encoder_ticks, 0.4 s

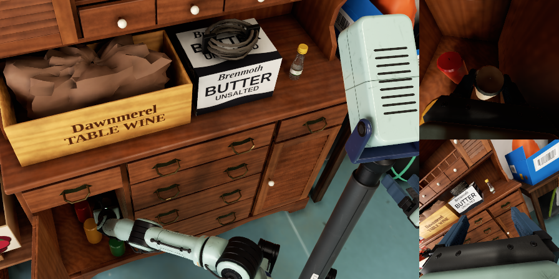R joints -6 -55 -2 134 58 44 117, 207 -131 856, 71 69 -14, 61 -70 -37, 94. L joints 86 86 35 40 78 23 46, 143 779 134, 59 50 -64, 64 -77 -1, 59. Torso joints 11. Camera -551 139 1763, 58 19 -79, 39 -92 7
1983,1418,2023,3573,2713,2552,3382,94,3027,3032,2443,2500,2940,2309,2570,59,11

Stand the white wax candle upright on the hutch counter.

1983,1418,2022,3573,2713,2552,3382,94,3044,3013,2455,2541,2948,2300,2543,49,11
